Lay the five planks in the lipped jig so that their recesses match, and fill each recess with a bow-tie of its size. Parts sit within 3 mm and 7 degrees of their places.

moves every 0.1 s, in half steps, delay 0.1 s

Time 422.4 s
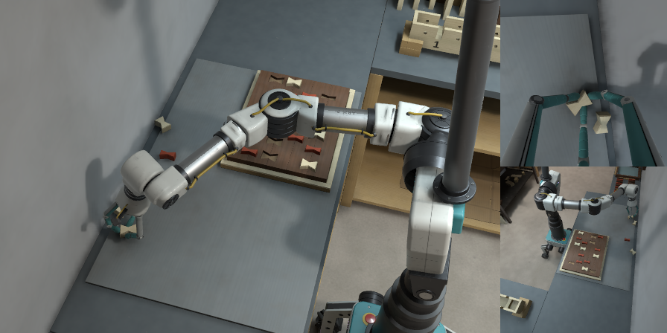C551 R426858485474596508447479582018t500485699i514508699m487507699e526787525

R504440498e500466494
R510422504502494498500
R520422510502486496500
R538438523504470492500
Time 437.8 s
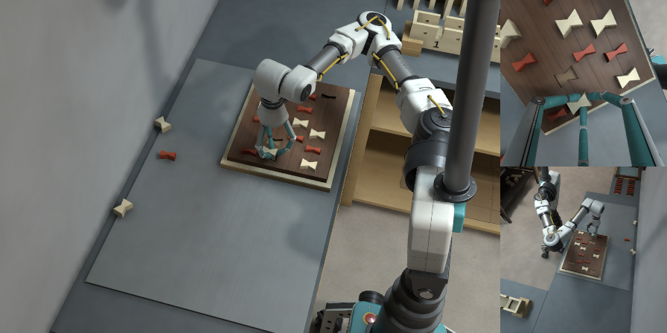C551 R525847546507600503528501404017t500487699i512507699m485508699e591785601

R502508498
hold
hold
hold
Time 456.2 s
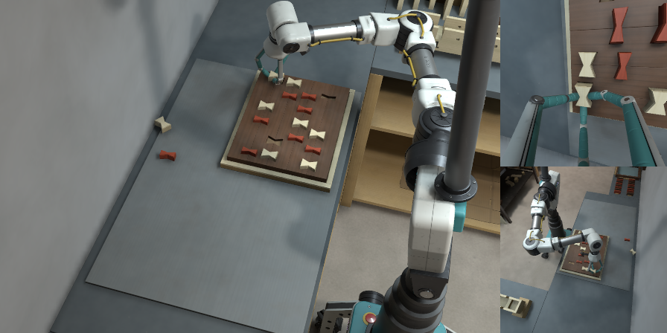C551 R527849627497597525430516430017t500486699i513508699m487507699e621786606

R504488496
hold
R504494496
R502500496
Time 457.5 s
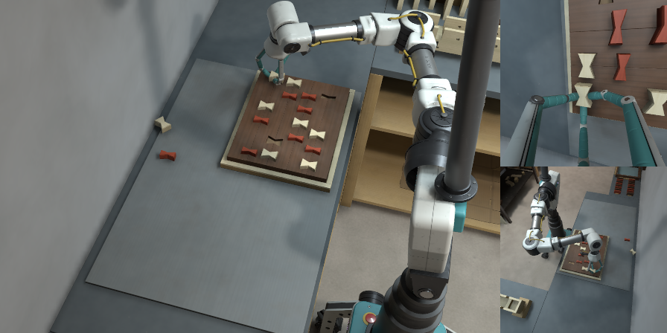C551 R527849626497597525430516430017t500485699i514507698m487507699e621787606

Rt500501500i500500501m500500501
Rt500499500i501501500m499501500
Rt500499500i501501500m499501500
Rt500499500i502501500m499501499
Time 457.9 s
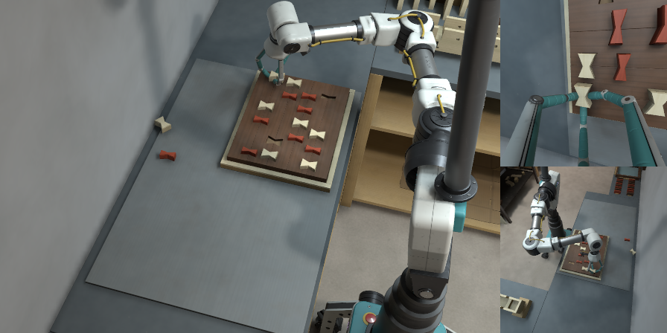C551 R527849626497597525430516430021t500483699i514508699m486508700e621787606

hold
hold
hold
Ri503501501
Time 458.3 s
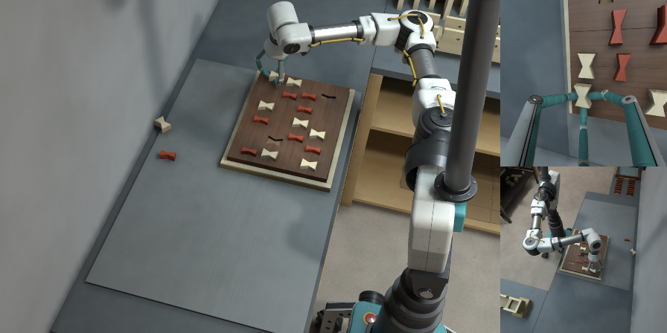C551 R527849626497597525430516430022t500483699i514508698m485509699e621787606

R502496498
R502490498i504502501
R502478498
R502466498
R502458496i499499500
R500462496t500499500i498499500m499500500
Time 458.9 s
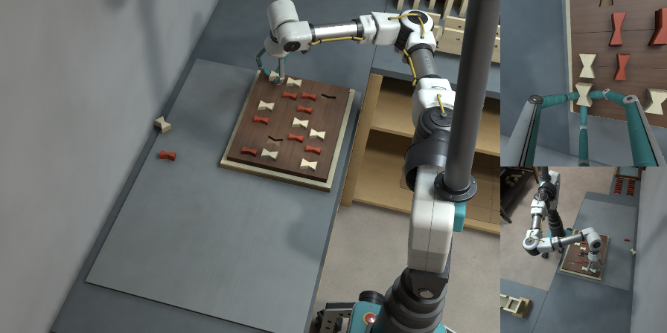C551 R527847626497597525430516430024t500483699i518510699m484509699e621786606

R500472498
R500484498t500499500m499501500
Rt500499500i500501500
hold
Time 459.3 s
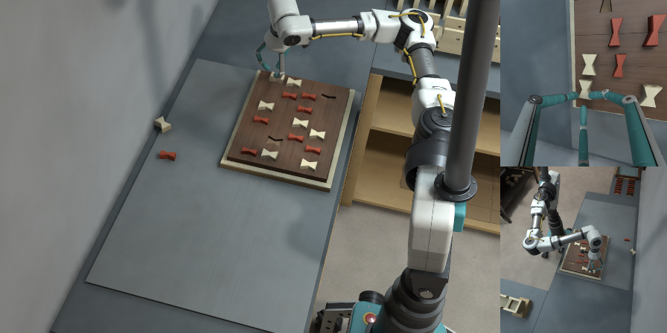C551 R527842626497597525430516430024t500482699i516509699m484509699e621785606

hold
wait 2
R502494498t500495500i505502500m495502500
R502490498
R502484498498500502500
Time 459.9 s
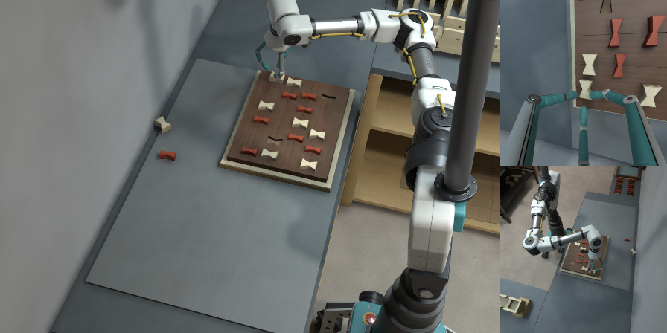C551 R527841626497597525430516430031t500478700i519511699m481511699e621785606

R502482498494500502500m499501500
R504484502486500504500
R506488506478500506500
R508494508470502509500
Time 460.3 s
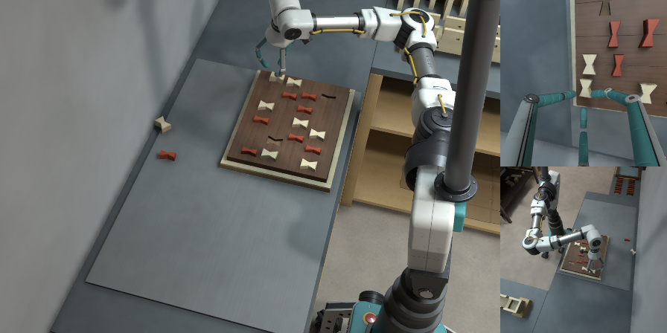C551 R528839626495598518430510429036t500476700i521512699m479512699e622785606

R508496510466502511500
R506496510466502511500
R506498508472502509500
R506502504480502506500
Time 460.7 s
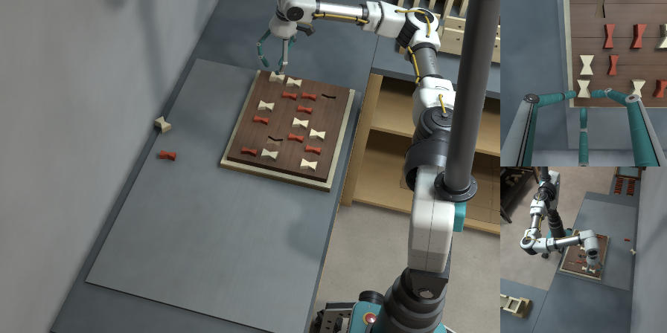C551 R528839627490599501429494430036t500476700i521512699m479512699e624785606

R504504500
hold
hold
hold
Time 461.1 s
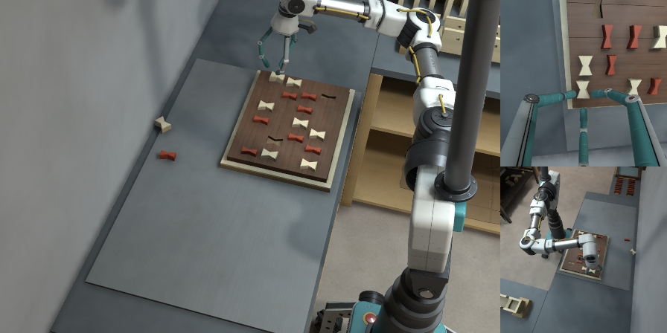C551 R528840627488599495429487431036t500476700i521512699m479512699e625785606

R502498498
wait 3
R500498496500500498500e492496500
R500498496502500494500e486494500
R498498496506502488500
R498502498508504482500
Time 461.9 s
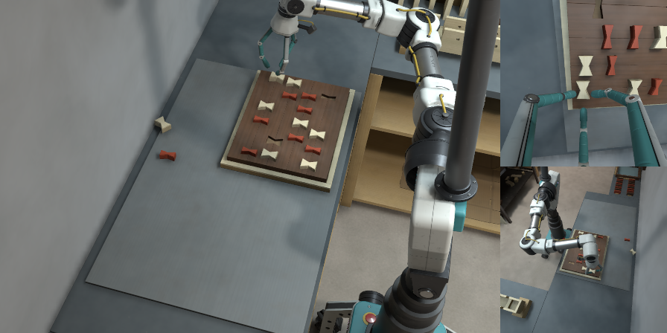C551 R529841627489599495428488431036t500476700i521512699m479512699e624784606

R498512498508504484500
R500522496506502488500
R502530496
R502530496502500496500t500503500i499499500m502499500
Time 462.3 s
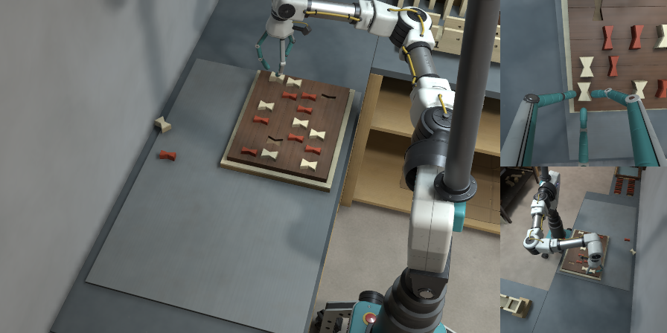C551 R529843628498600499427498432036t500476700i521512699m479512699e619784606

R500522498t500505500i497498500m504498500
R500512498t500505500
Rt500505500i497499500m504498500
Rt500505500i497499500m504498500
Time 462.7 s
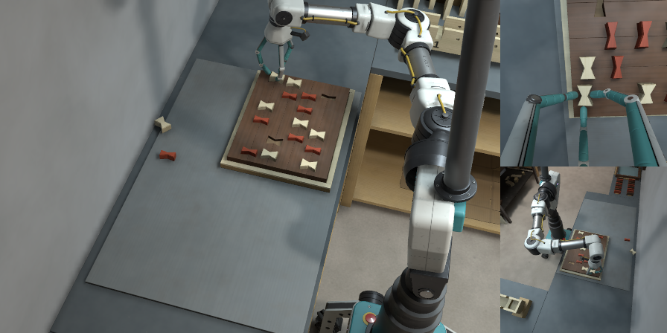C551 R529847628500600500427500432028t500481700i519510699m482510699e618785606

Rt500505500i497499501m504498500
Rt500505500i497498501m499500500
Rt500505500i496498500
Rt500505500i499499500
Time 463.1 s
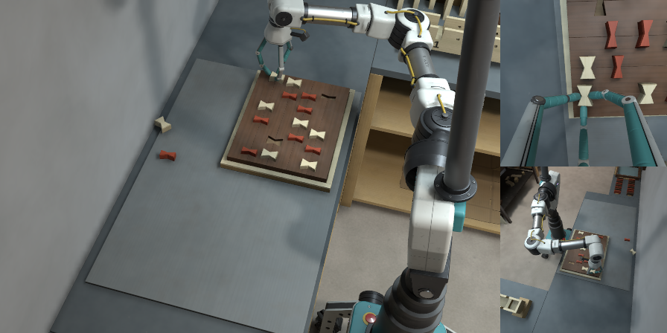C551 R529848628500600500427500432021t500487700i516509700m483510700e618785606

Rt500503499i496497499m505497499
R502496498t500506497i491493496m511494497
R502490496t500510496i485490494m515492495
R502480496t500508497i487492495m512493496
R500468496t500506498i490493496m510495497
R498464496500498500500t500503499i493495498m508496498
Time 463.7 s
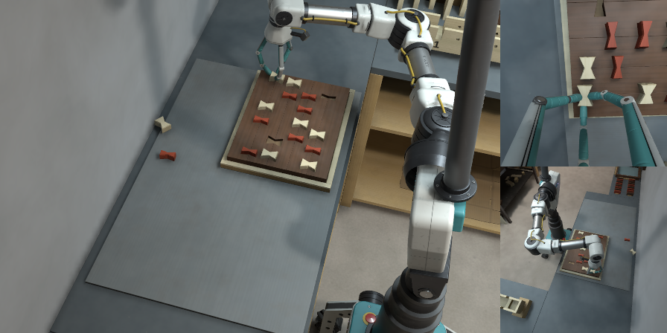C551 R529847628500600500427500432014t500491698i512508699m485509699e618785606

R496472496t500502500i497498499m504498499
R494484494500496500500t500504499i495497499m504497499
R496500494t500497502i503502502m497502502
R498514496t500500502i501500503m499500503
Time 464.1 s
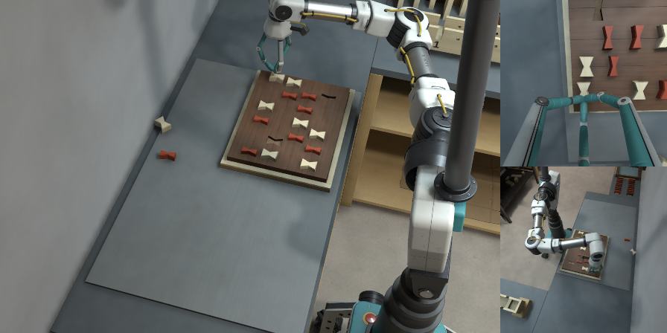C551 R528842627500600500428500431000t500496697i506504697m493504697e617784606

R500522498i499499502m500500502
R500520498t500504501i497498501m503498501
R502514498t500503500i495497500m504497500
Rm505497500
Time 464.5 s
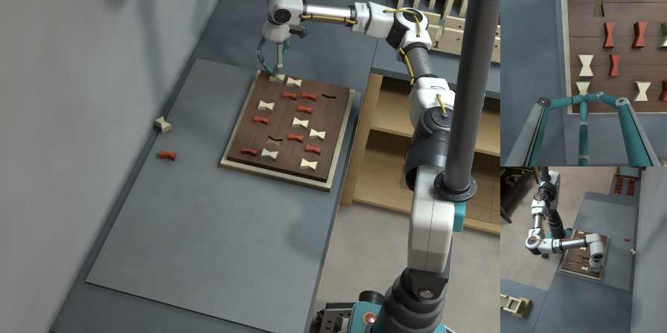C551 R527845627500600500428499431001t500495700i506503699m493504700e617785606

R502510500500500498500t500505498i496498498m505497498
Ri495497497m507496496
Rt500505498
R504506498
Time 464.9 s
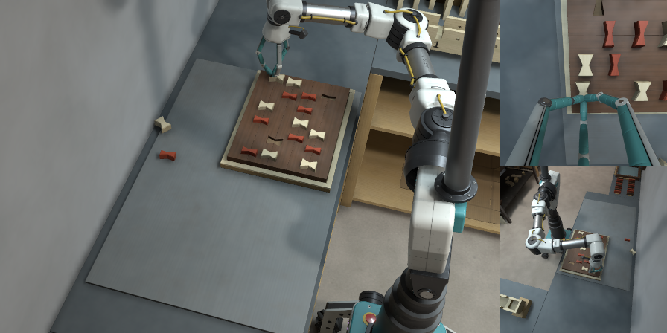C551 R527846627500600499428499431000t500496700i506504699m493504700e616785606

Rt500506498i493496498m508495497
Rt500507497i492495497m509494496
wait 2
R506502498500498498500t500505498i494495498m507495497
R506498498500496498500t500496500i501500500m501499499
R508494500500486498500t500487500i509504501m493503500
R510488500500474500500t500485500i512506501m490505500
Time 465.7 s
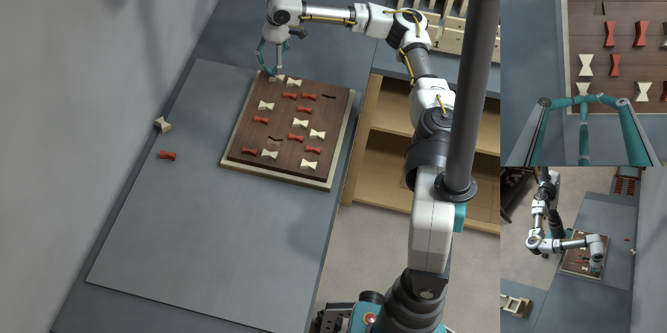C551 R527846627500600499429500430000t500496699i505504698m493505699e616785606

R514486502500456500500i512506501
R516488502500442500500i505503500
R516492502500438500500i501500500
R514496500500442500500e510496500
